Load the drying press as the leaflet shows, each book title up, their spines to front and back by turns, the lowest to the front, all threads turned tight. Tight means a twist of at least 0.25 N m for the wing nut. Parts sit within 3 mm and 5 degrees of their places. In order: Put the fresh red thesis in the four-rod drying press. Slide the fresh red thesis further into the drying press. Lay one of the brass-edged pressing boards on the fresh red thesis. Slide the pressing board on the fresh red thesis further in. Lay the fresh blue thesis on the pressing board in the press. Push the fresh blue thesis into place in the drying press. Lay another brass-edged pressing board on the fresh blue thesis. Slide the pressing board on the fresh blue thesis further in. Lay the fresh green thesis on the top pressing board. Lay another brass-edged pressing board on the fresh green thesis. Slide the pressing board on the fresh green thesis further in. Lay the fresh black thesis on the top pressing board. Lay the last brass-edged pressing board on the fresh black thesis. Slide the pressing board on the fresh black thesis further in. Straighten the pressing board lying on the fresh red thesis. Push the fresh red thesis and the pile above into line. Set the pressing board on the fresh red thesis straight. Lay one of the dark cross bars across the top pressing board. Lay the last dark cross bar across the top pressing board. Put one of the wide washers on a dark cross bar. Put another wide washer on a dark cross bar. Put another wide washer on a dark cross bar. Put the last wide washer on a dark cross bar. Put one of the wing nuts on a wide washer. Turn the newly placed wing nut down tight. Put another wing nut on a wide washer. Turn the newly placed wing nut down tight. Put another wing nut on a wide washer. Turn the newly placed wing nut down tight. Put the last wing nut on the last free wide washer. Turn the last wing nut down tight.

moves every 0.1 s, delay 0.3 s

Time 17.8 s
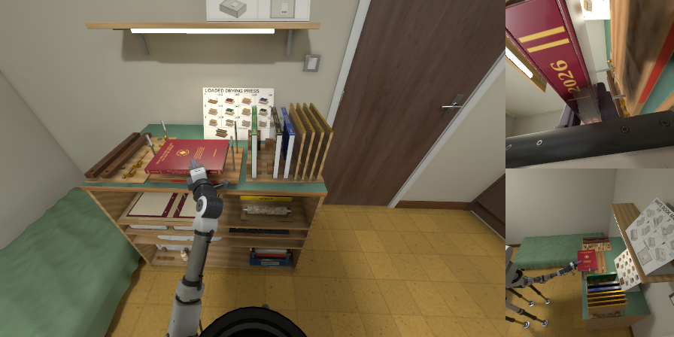C539 R443607390456501590502600500024e456655263 E500539

R501510500e517507494
Re510504498
hold
hold
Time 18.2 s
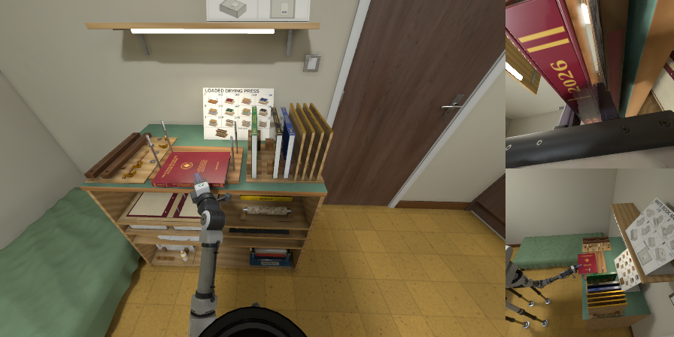C539 R443622390456501590502600500024e468663257 E500539

R498497502
R496500504503501501500
R496504503501501501500
R498506501500501501514
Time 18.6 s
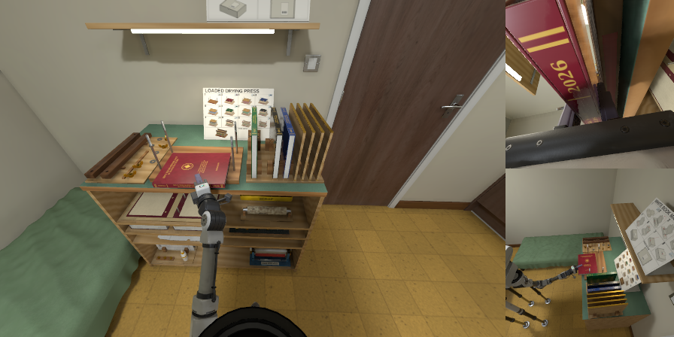C539 R443623390456501590502600499024e469663256 E500539

R499504499
hold
R500501500
Re497499500
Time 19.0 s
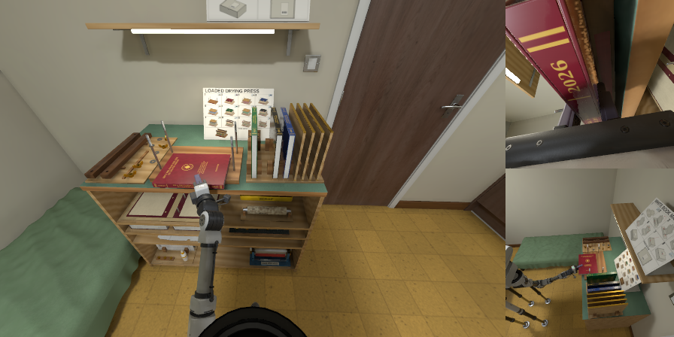C539 R442625391458502591501600498024e468663257 E500539

hold
hold
hold
hold
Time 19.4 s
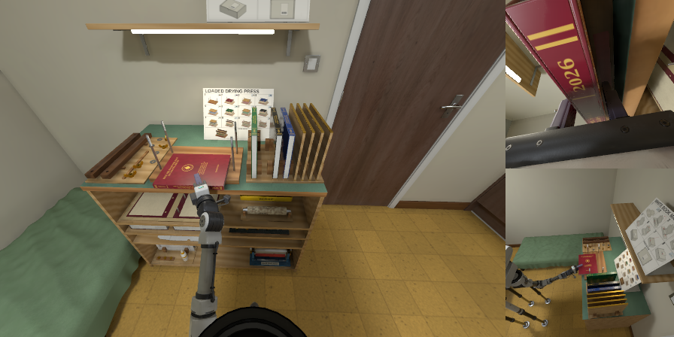C539 R442625391457501591501600500038e469663256 E500539

R497500488
R494500475e511506479
R492499465500500501500e503503468
R491500463499500502507e490496461
R493501470495505506500e466484460
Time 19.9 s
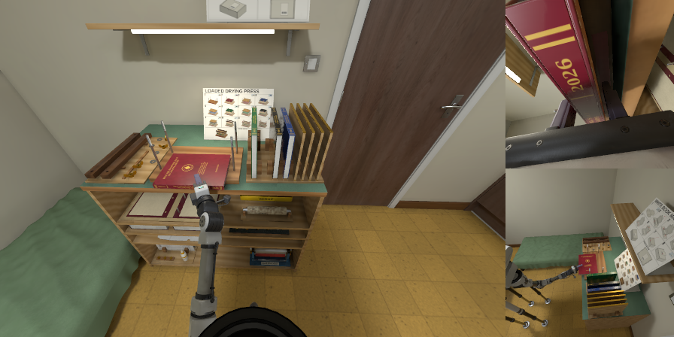C539 R441625390458501591501600499038e470663255 E500539

R496501482489511513514
R498500492484516519500
R498499496482518521500
R499499497482519521507
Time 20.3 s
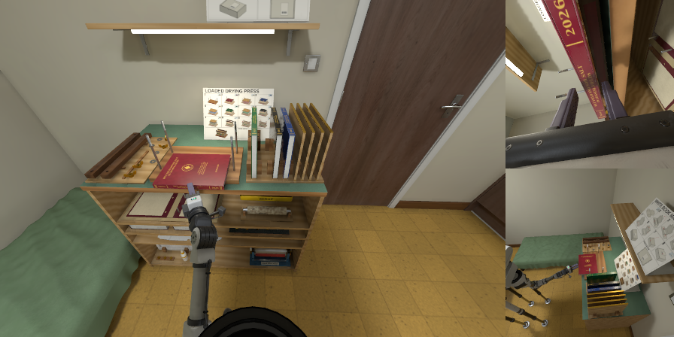C539 R438625376459501591497600497038e466662241 E500539

R498499496482518521500
R497500495482518522507e448419493
R497501494482519522500e461424497
R498501495482519522504e469426502
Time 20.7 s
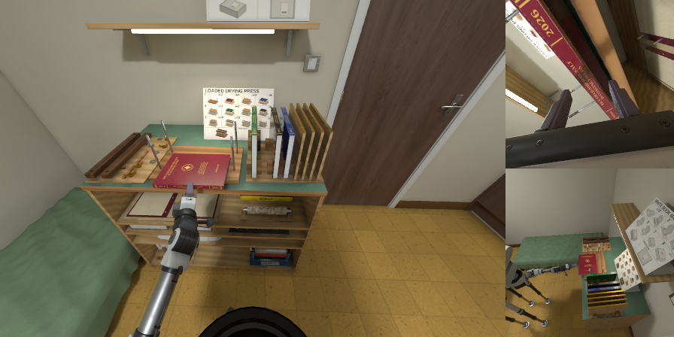C539 R438625374480515597467592479059e435638230 E500539

R498501496482519522500e474421510
R498501499482518522500e480420517
R499503501482518522500
R499503503481519522500e496402537
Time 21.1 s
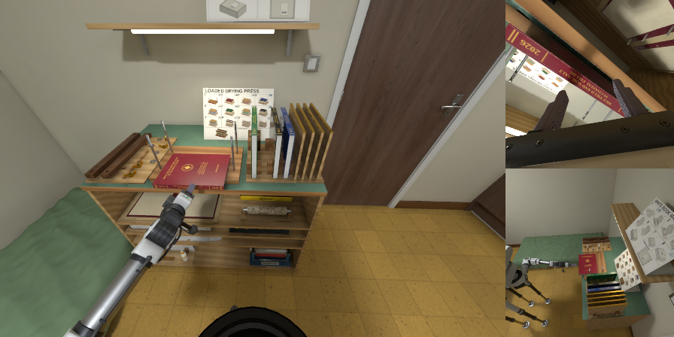C539 R437625372497535594435570471070e417607229 E500539

R498503503481519522500
R497501503482518522500e512426539
R497501503483517521500e509461531
R498501502485515518500e504487522
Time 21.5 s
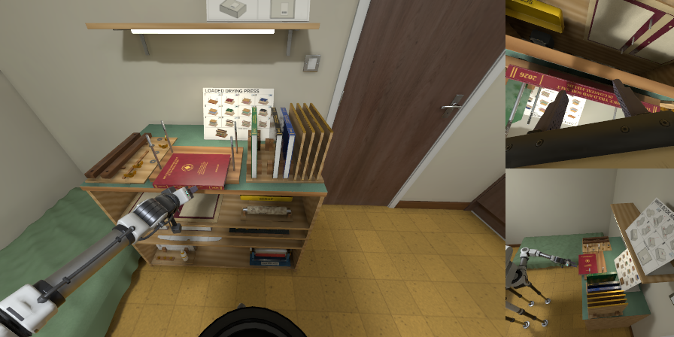C539 R437626372505558581411539478070e411571239 E500539

R498501501488512514500e501498515
R498500501492508509500
R500500501496504504500e500502506
hold
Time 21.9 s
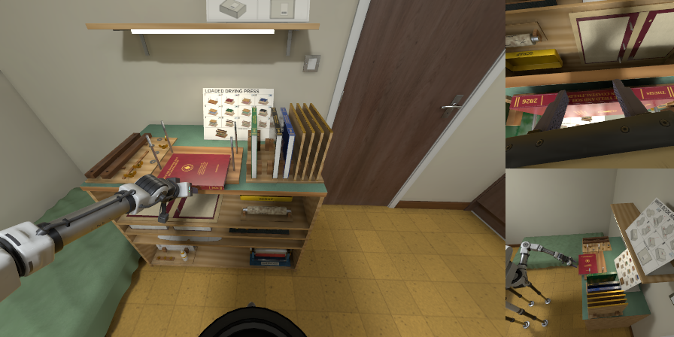C539 R436626373503576565400508495070e415552252 E500539

hold
hold
R501499506
R502498512
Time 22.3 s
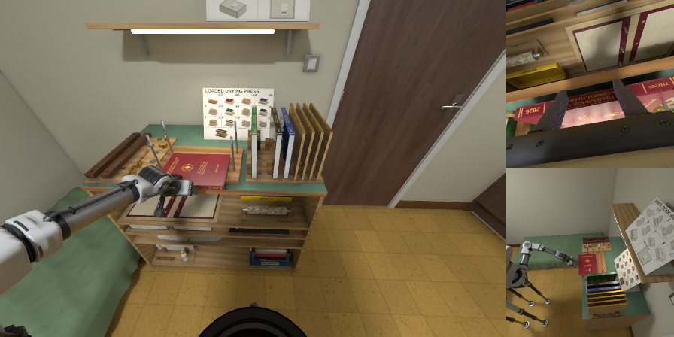C539 R435626373501581559400500502070e415552255 E500539

R502499517
R501500518
R501500520
R501499524
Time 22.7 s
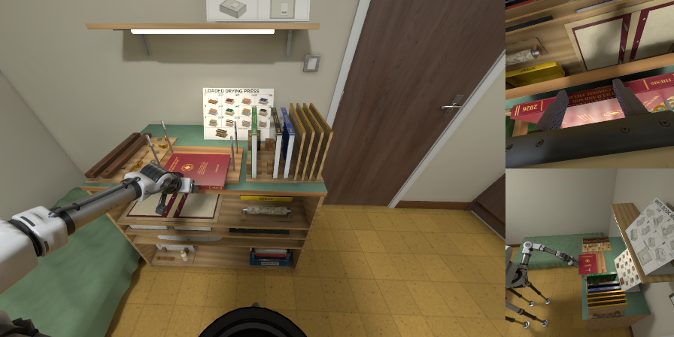C539 R436626377501581559400500502070e415553257 E500539

R501500526e504502524
R501500526e504502522
R500499525
R501500523
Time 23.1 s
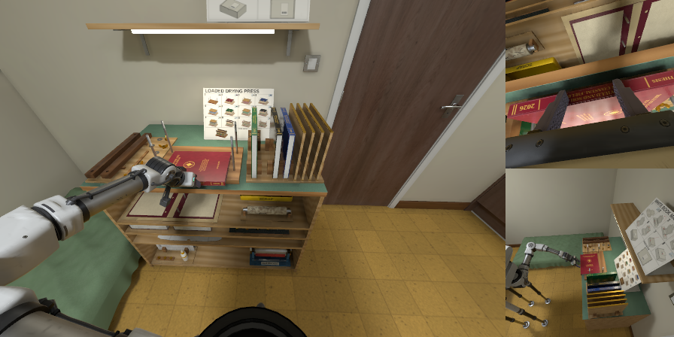C539 R436626384501581558400500502070e415555264 E500539

R501500520
R501500516
R500501511
hold
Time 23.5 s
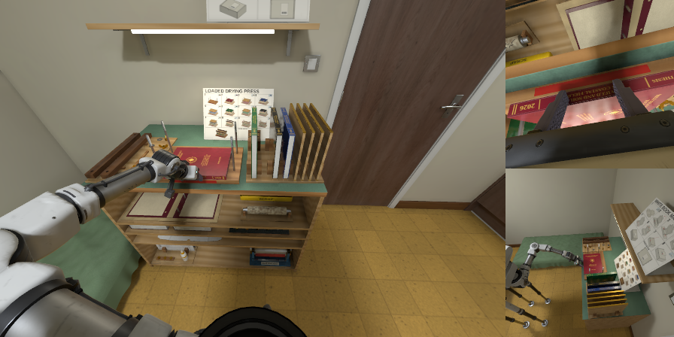C539 R436626393501581558400500502070e417557272 E500539

hold
hold
hold
R500501503
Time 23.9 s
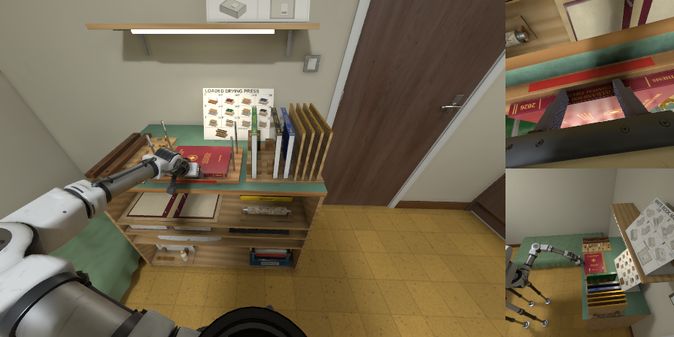C539 R436626396501581558400500502070e417558276 E500539

R500501504
R500500505
R500500505
R500500505
R500501504
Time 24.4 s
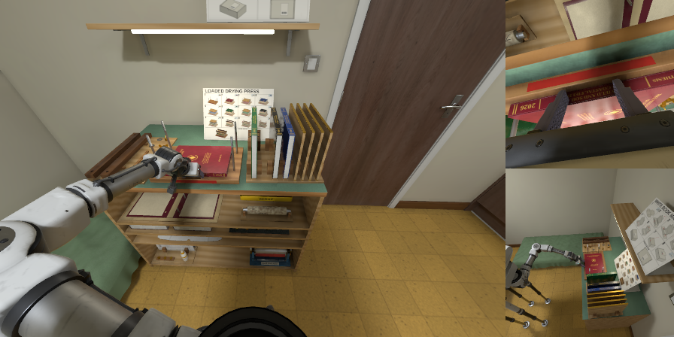C539 R436626397501581558400500502070e417558276 E500539

R500500503
R500499501
R500491494
R501481487501500500495e500483486
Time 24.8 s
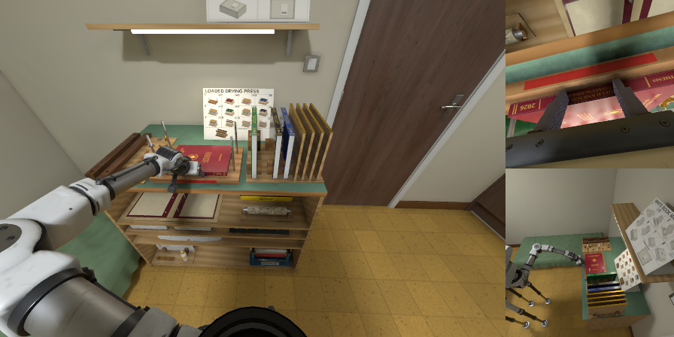C539 R436626399501581558400500502070e418559278 E500539

R509468482
R520458483502500500485e500481481
R533453489504500500500e498494487
R541452496505500500491e500495495
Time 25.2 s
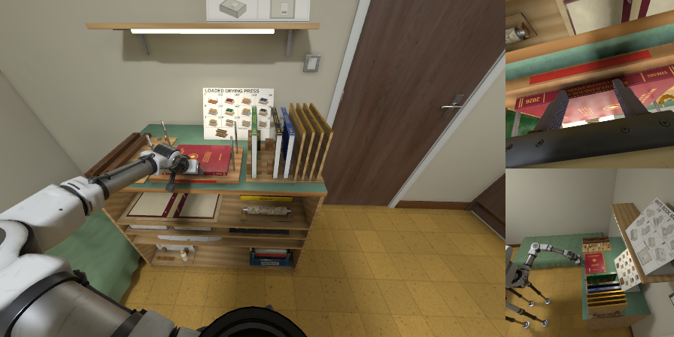C539 R437621396501581559400500502070e418556275 E500539

R545452499506500500500e502497503
R547452500506500500490e503497507
R547452499506500500500e504498511
R547452500505500500492e506498517
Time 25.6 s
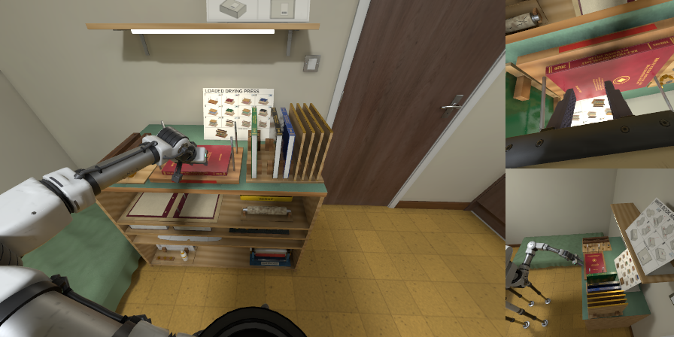C539 R450602392501577563400500502046e418551270 E500539

R548453501505500500500e509496522
R550456503504500499494e512496528
R554461505e517494535
R557468509e523495544
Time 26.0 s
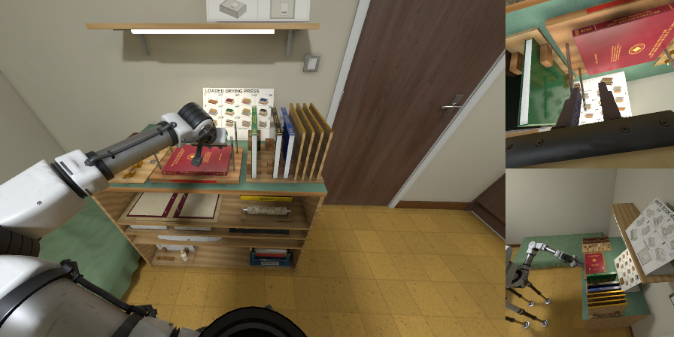C539 R469582391501572569400499502028e419549274 E500539

R560476513499500500500e530501553
R561484516497500500500e537498554
R562491519495500500500e544497553
R562494520494500500497e549500552
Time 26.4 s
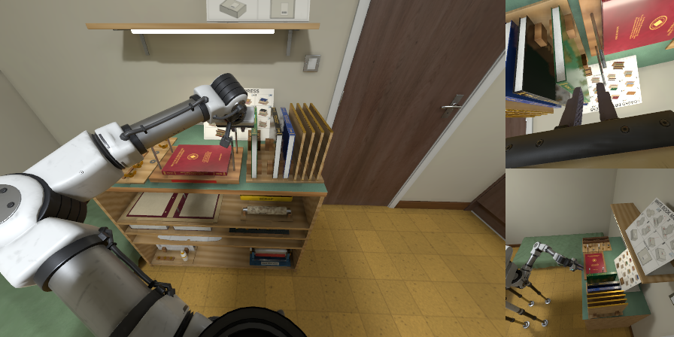C539 R491567394501570571400500502022e426547288 E500539

R563497521494500500500e554499548
R563498521494499500497e558497542
R562498522493499500500e563504540
R559500524492500500500e567505535
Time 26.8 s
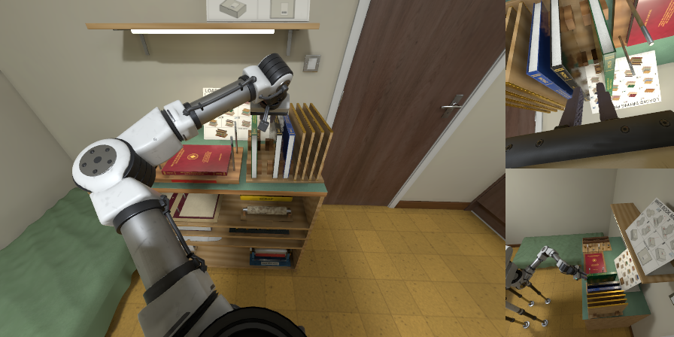C539 R516563401501576565400500502021e443547310 E500539

R548506530489500500500
R535510534486500500500
R519512531487500500500
R508511523490500500500
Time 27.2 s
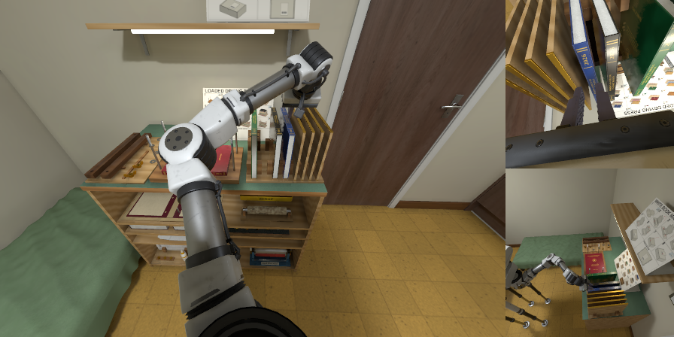C539 R541563411501583556400500501019e469547327 E500539

R500506513495500500500
hold
hold
hold
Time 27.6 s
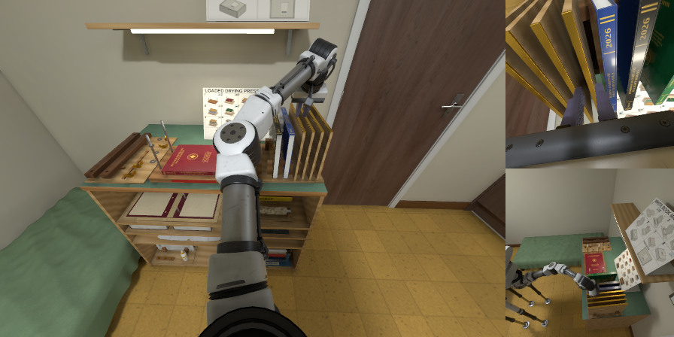C539 R548568422501591541400501501019e493548333 E500539

hold
R500511502
R501523504
R500532509
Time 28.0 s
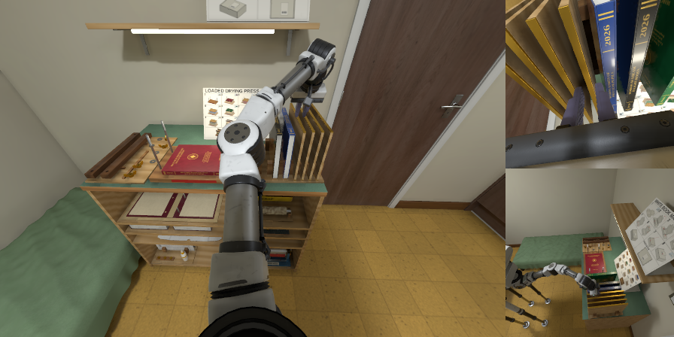C539 R548568422501591541400501501019e495549333 E500539

R500532512e500513505
R500530512
R501524509
R500515505
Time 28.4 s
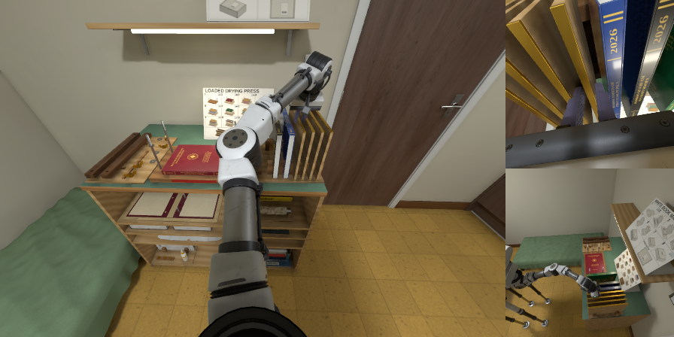C539 R548577425501591541400501501019e494553334 E500539

R500505502
R500500500
hold
R500500500500500500481
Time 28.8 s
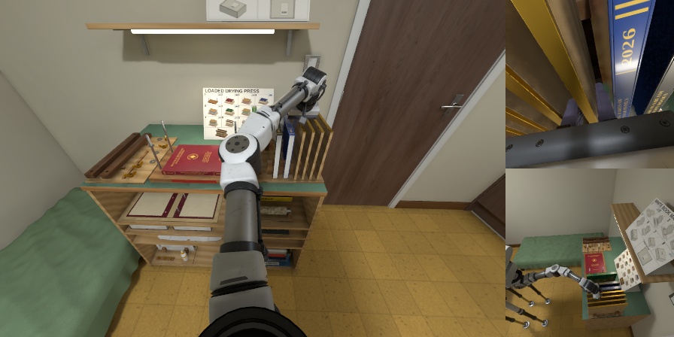C539 R548586428501591541400501501019e494557336 E500539

hold
R500500500
hold
hold
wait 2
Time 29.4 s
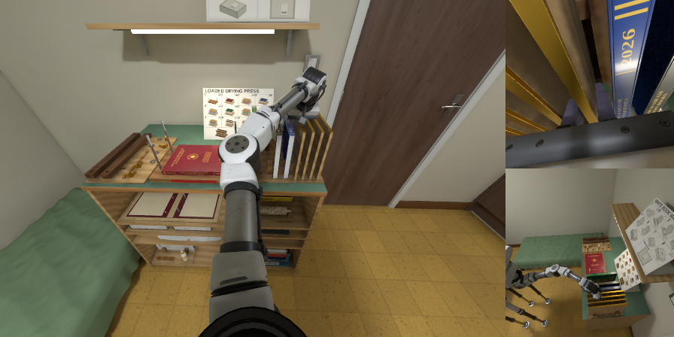C539 R548585428501591541400501501015e494557336 E500539

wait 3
R500488497
R500475493
R500455488
R500441483e504470491
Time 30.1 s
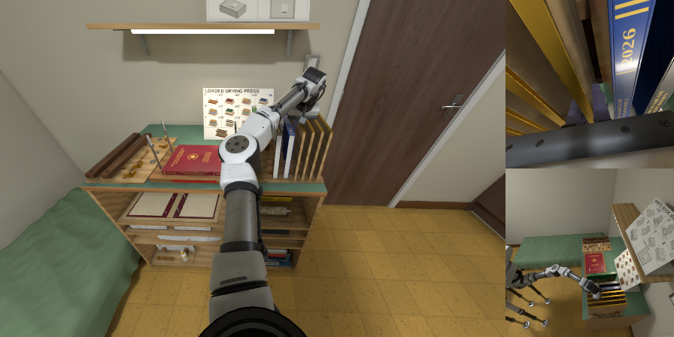C539 R548585428501591541400501501010e494557336 E500539

R499434479504500500500e499466489
R499434475505500500500e495466487
R499436471507500500500e488469486
R500437468508500500500e485470484
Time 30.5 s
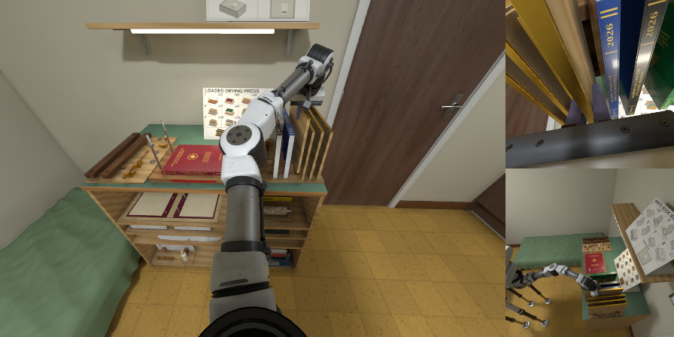C539 R548568422501592540400501501010e496550334 E500539

R499438466510500500500e483471483
R499439465510500500500e486479485
R497440465511499499500
R491443466511498497500
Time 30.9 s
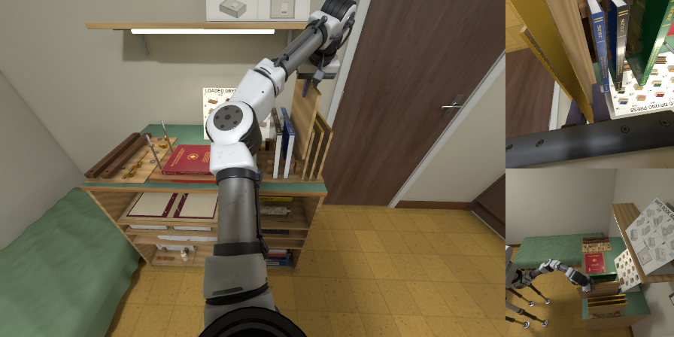C539 R548543411501588548400500501010e492538328 E500539

R472455473514494493500
R452470481516491488500
R437488492516488485500e428516483
R432500498514487484500e429525482
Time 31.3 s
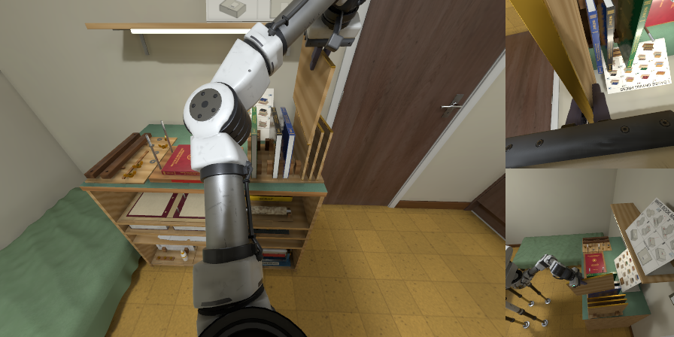C539 R545520397502580560400503499010e487528322 E500539

R431506501513486483500e434532481
R431506501514486483500e440537480
R430506501514487483500e445540477
R431506501514487483500e451542475
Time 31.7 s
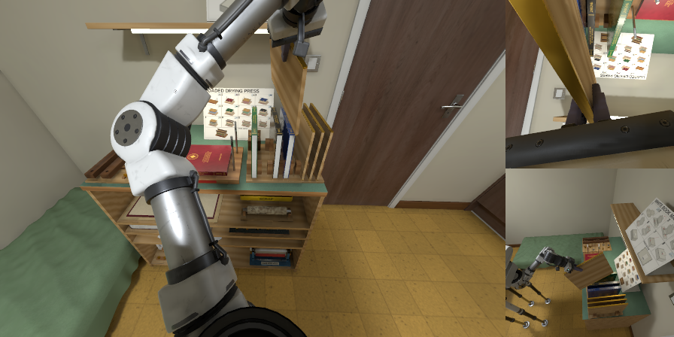C539 R521516393505565576404525485010e461533315 E500539

R432510501515486482500e456546474
R433514501516484481500e461551474
R436520502517484480500e467558476
R441527502518483479500e474563477
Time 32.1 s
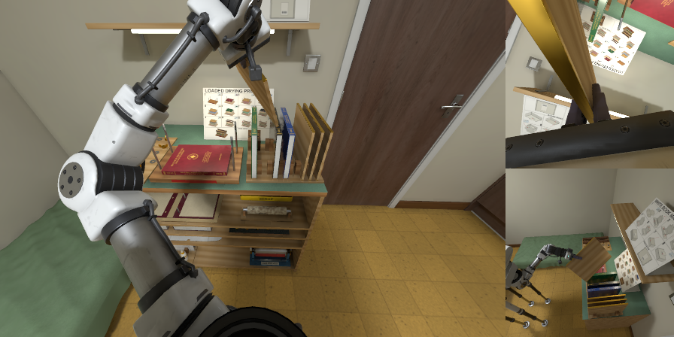C539 R493519394503549587418551475010e438549306 E500539

R449536502518483478500
R456542502518483478500
R463546503519483478500e502576488
R468550503519483478500e512578490
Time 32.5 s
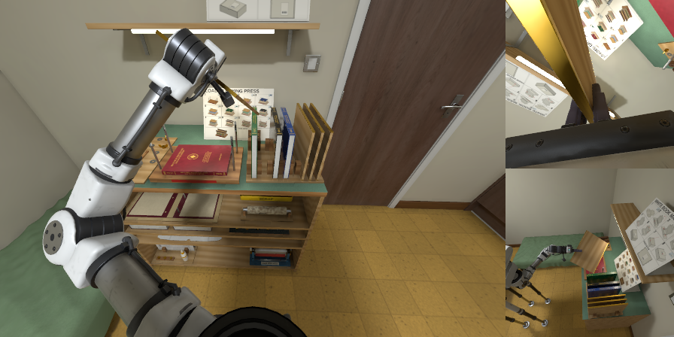C539 R468528395491527596443578473010e425571296 E500539

R471552503519483478500e521578491
R472553503518484479500e528575490
R477553502514488483500e530566487
R484551500510492489500e528555483
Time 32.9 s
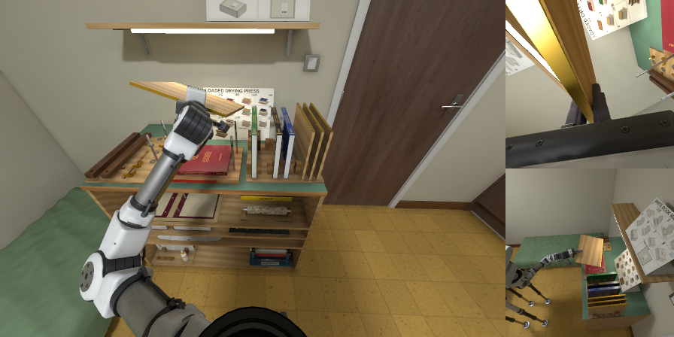C539 R452548396472508596477596485010e425602291 E500539

R492540499506496495500e521540484
R497528500504498498500e514526487
R500513500
hold
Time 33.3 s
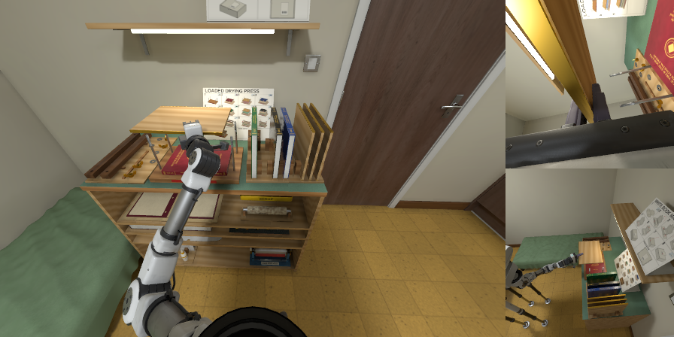C539 R444570397457500590500600500010e436629286 E500539

hold
hold
R499509497502501501500
R498522496
R498538496502501501500e517529475
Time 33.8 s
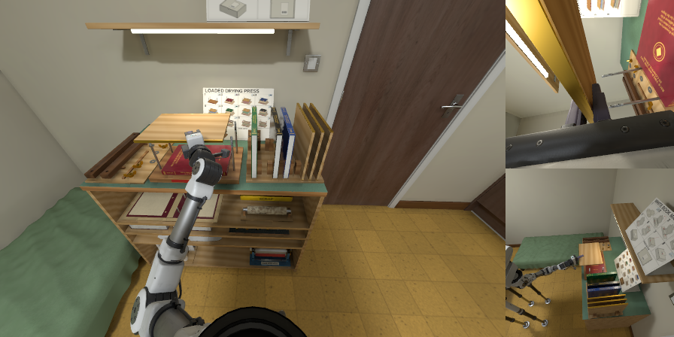C539 R444576397456501590502600500010e440635283 E500539

R499546498
R500553499
R500554500e533532474
R501552500
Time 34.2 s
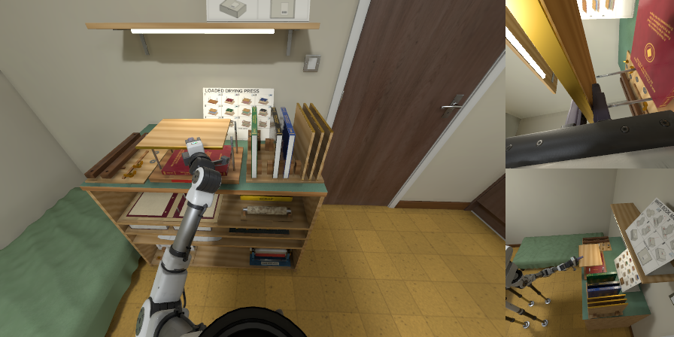C539 R443584396457500590501600501010e443642277 E500539

R500546499501500501500
R501537500e526517484
R500525500e517510489
R500512499e510506495
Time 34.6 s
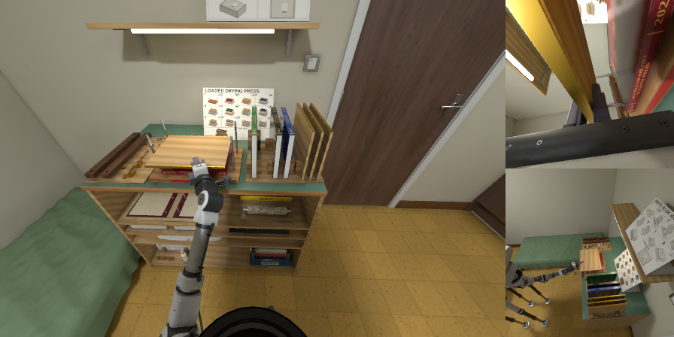C539 R443606396458499591501600501010e456655267 E500539

R500503499e506504498
Re503501500
hold
hold
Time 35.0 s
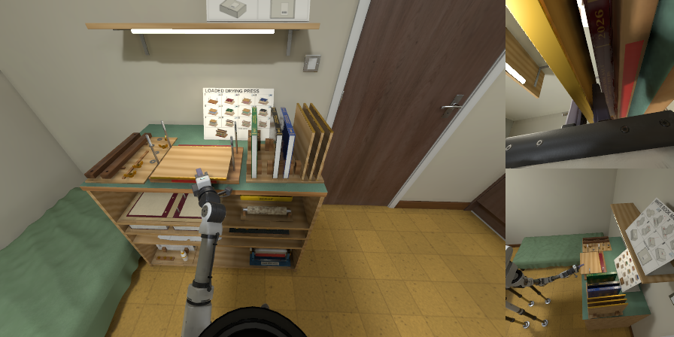C539 R443619396458500591501600500010e463660262 E500539

hold
hold
R499496500
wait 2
R500498499
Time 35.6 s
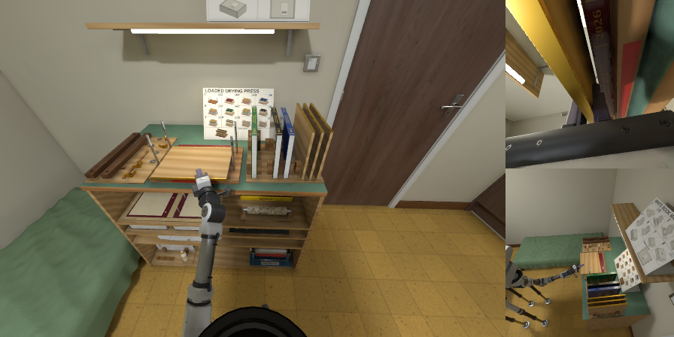C539 R443619396458500591501600500010e463660262 E500539

hold
hold
R500501500
R501504500501501501500
R501506499
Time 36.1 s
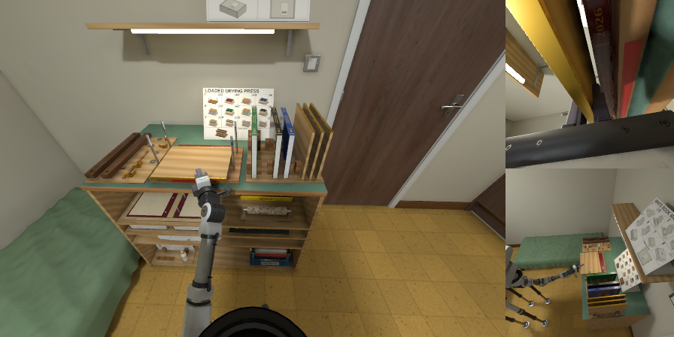C539 R443618396458500591501600500010e463660262 E500539

R500505499499500500514
hold
hold
hold
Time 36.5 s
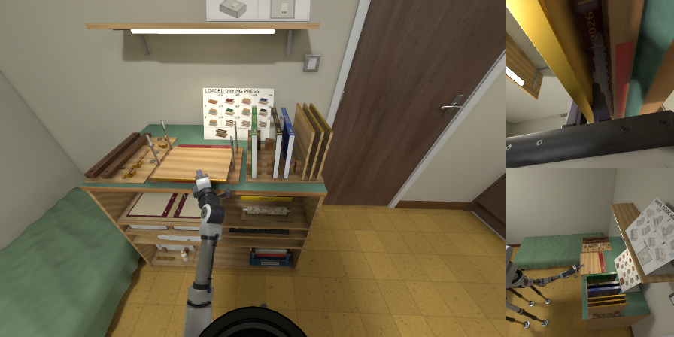C539 R443621396459501591501600499010e464660261 E500539

R500501500
hold
hold
hold
hold
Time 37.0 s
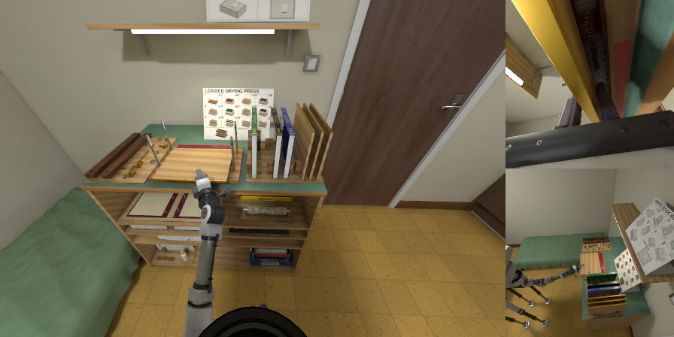C539 R443621396458501591501600499024e464660261 E500539

hold
R501501500
R501502501
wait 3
R497499488
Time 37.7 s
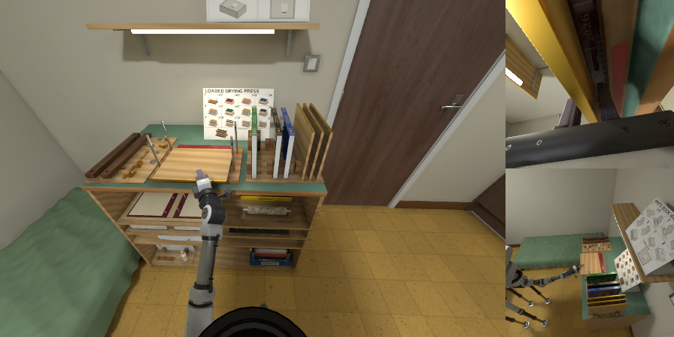C539 R443622396458501591501600499024e465661261 E500539

R494500475
R491500466e518510472
R491501464e525511472
R492500470497503505509e511505473
R495498480492508513500e473490472
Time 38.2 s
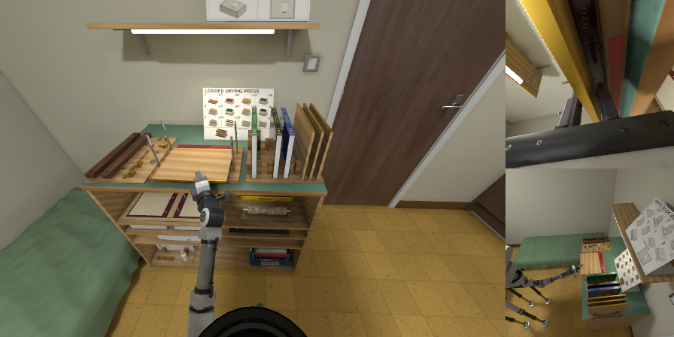C539 R442622391458501591501600499024e468662258 E500539

R497499489487513520520e435471469
R497501494484516523500
R498500496483517524531
R499500496483517525500
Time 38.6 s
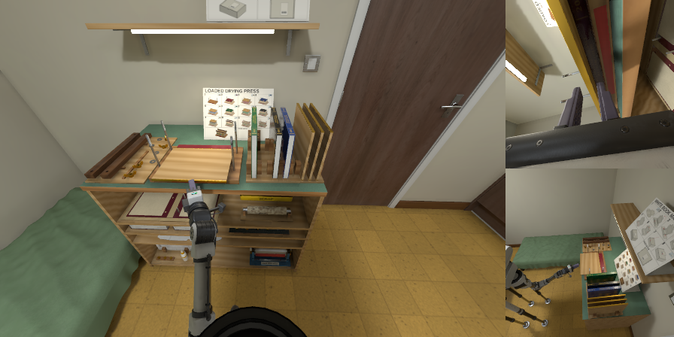C539 R439621379462502593493600495024e469664246 E500539

R499500496483517525516
R498501496483517525500e438414490
R498500496487513520500e459433496
R498500498493507510500e487477498
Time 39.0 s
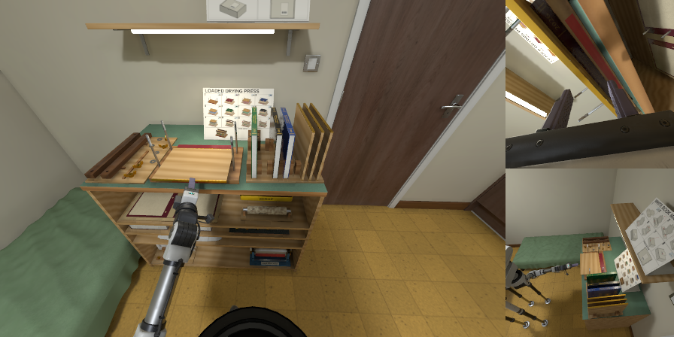C539 R439621377481514597458588479055e438642235 E500539

Re508515501
R500501500500500500500e516529502
R500500500e519532504
Re521533505
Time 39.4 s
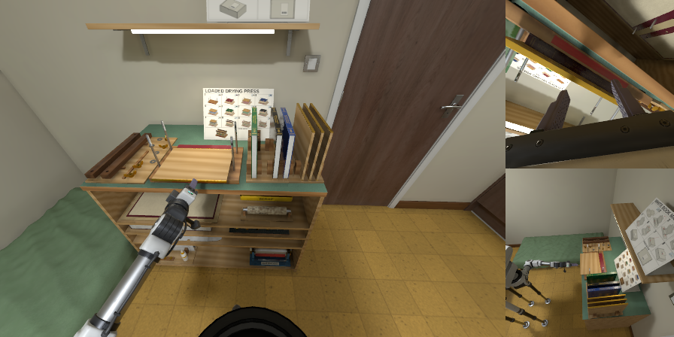C539 R438621376493528596432569475065e421619233 E500539

Re523533507
Re524532508
R500500500498501502505e521526509
R500501500493507511500e497497507
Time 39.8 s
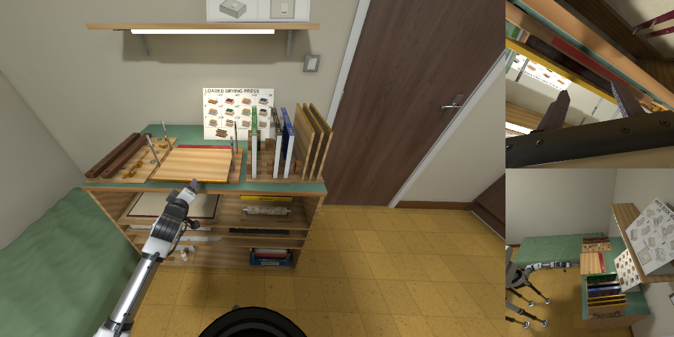C539 R438621376493528596432569475065e428631234 E500539

R499502501487513520500
R498502503484516524500
R498502505483516525500
R499503505483516525500
